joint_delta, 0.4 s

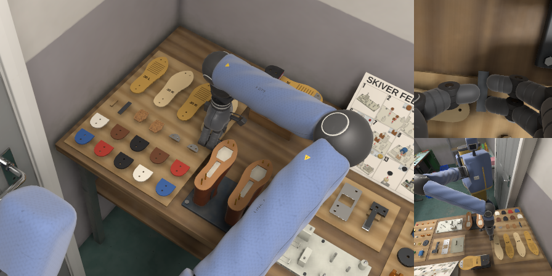R joints 119 29 -126 99 -66 21 -10, 806 -183 41, 0 -1 -100, -97 23 0, 7, tips 0 -16 159, 15 14 160, -15 14 160. Torso joints 501. Base. Camera -167 -329 1384, 58 10 -81, 28 -96 8

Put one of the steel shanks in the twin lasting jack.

R522517533532464510634493t500505496i500496498m500495498 B500500500
